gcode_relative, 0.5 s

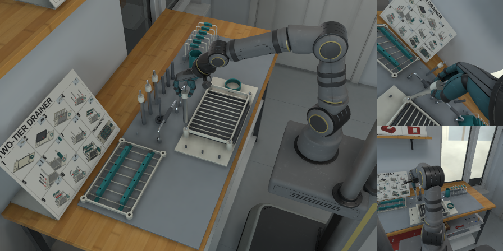R 524 49 235, 0 0 -100, 100 0 0, 17, tips 12 24 104, 20 53 105, 5 54 105. Base. Camera 156 947 1141, 25 -63 -74, -93 -37 0

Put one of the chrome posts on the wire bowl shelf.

G91 G1 X-1.0 Y0.2 Z-9.9 A0.0 B0.0 C0.0 S1.7
